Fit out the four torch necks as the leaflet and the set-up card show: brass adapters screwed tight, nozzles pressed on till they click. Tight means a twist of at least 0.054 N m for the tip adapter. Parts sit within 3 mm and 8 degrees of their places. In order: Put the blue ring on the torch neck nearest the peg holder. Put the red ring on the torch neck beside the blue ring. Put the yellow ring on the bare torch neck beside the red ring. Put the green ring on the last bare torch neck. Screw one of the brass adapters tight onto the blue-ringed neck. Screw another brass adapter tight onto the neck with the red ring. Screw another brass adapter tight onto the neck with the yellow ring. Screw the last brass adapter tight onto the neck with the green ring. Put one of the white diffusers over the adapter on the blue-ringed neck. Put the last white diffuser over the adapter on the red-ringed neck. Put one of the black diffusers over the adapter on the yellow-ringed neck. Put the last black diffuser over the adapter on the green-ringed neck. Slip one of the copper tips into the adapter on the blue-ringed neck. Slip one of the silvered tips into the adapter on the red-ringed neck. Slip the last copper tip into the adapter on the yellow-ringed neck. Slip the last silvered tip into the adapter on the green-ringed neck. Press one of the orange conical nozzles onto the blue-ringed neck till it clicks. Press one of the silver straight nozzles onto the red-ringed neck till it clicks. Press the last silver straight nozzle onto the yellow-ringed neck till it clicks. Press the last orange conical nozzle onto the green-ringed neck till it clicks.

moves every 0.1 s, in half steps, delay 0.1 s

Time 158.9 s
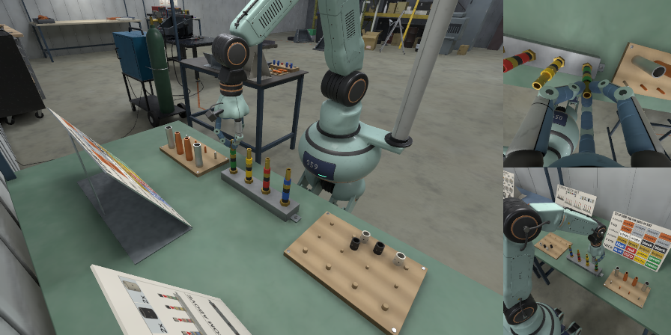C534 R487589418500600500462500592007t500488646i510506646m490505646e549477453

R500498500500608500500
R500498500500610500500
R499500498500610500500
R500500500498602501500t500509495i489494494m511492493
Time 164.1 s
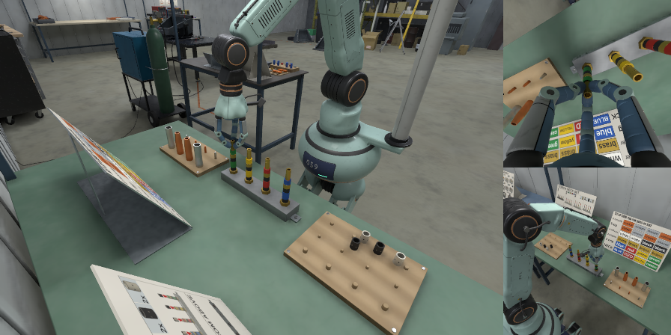C534 R487589418500600500476500403006t500489646i511505646m491506646e549477453

R502498499499596498500
R500498500499576498500i477490485m521486485
R500498500500554500500
R499498498500542500500t500514492i479492487m518488487
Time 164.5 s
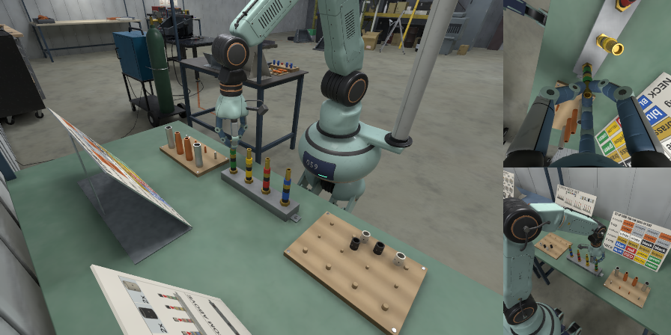C534 R487589418500600500423500436006t500489646i511505646m491505646e549477453

R499498498500540500500t500511494i483494490m515490490
R499498498500542500500t500512493i482493489m516489489
R499498498498540501500t500514492i479492487m518488487
R500498500498542501500t500516491i477491485m520487485
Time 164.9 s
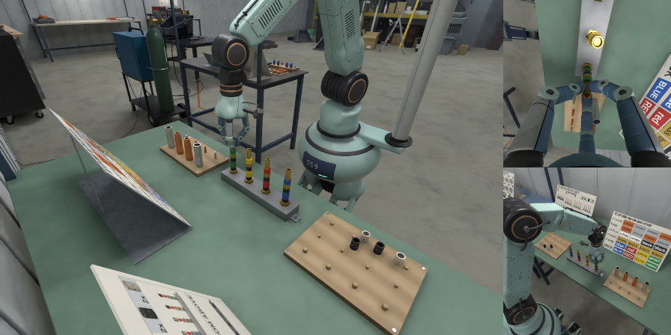C534 R487589418500600500407500463007t500489646i511505646m490505646e549477453

R500498500500542500500t500517490m521486484
R499498498500540500500i476491485
R499498498500540500500
R499498498500542500500
